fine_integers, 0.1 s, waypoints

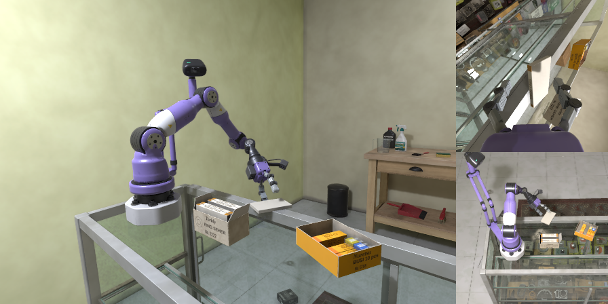R 318 117 1112, 36 -66 -66, 32 -58 75, 73. Camera 342 -624 1380, -20 97 -16, 98 19 -4
31837,11678,111202,22348,5784,2554,7340

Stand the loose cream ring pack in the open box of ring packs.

31792,11418,111098,21121,5447,2892,3339
